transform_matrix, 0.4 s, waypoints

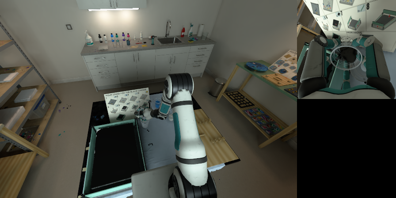R 660 90 161, 61 57 -56, -41 -38 -83, 61, tips 0 -39 146, 36 -12 146, 22 31 146, -23 31 146, -36 -12 146. Base. Camera 23 168 961, 70 -16 -70, -23 -97 0
matrix: 0.680 -0.412 0.607 0.660 -0.734 -0.377 0.565 0.090 -0.004 -0.829 -0.559 0.161; gripper: 0.061; thumb: 0.000 -0.039 0.146; index: 0.036 -0.012 0.146; middle: 0.022 0.031 0.146; ring: -0.023 0.031 0.146; little: -0.036 -0.012 0.146
base: 0.000 0.000 0.000

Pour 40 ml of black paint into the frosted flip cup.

matrix: 0.680 -0.411 0.607 0.660 -0.734 -0.377 0.565 0.090 -0.004 -0.830 -0.558 0.161; gripper: 0.047; thumb: 0.000 -0.033 0.145; index: 0.028 -0.009 0.144; middle: 0.018 0.025 0.144; ring: -0.018 0.025 0.143; little: -0.029 -0.010 0.144
